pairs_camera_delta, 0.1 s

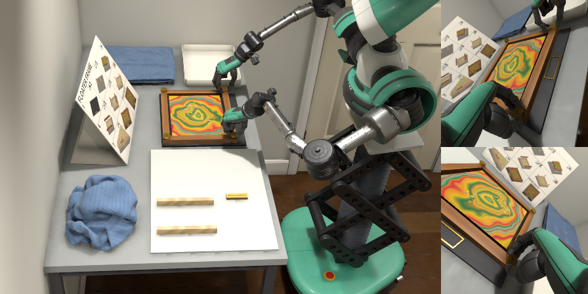R 18 -236 2278, -6 78 63, -98 9 -20, 17, tips 15 30 124, 24 60 125, 6 63 126, -10 40 61, -21 40 55. L 50 -51 2054, -7 77 63, 84 39 -38, 17, tips 14 -30 124, 25 -61 126, 6 -62 125, -10 -40 61, -21 -40 55. Base. Camera 1300, 7 -77 -63

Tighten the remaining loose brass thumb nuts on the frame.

R: position x=+0 y=-1 z=+0 rotation rx=-0.8 ry=+15.2 rz=+12.2 grip=-15 thumb thumb_x=+2 thumb_y=+16 thumb_z=-4 index index_x=-2 index_y=-7 index_z=-2 middle middle_x=+1 middle_y=-8 middle_z=-3 ring ring_x=+0 ring_y=+1 ring_z=-3 little little_x=+0 little_y=+0 little_z=-2 | L: position x=+2 y=+1 z=+0 rotation rx=-1.3 ry=+14.7 rz=+12.0 grip=-15 thumb thumb_x=+2 thumb_y=-12 thumb_z=-4 index index_x=-2 index_y=+9 index_z=-3 middle middle_x=+0 middle_y=+7 middle_z=-3 ring ring_x=+0 ring_y=+0 ring_z=-1 little little_x=+0 little_y=+0 little_z=-1 | base forward=+0 left=+0 turn_left=+0.0
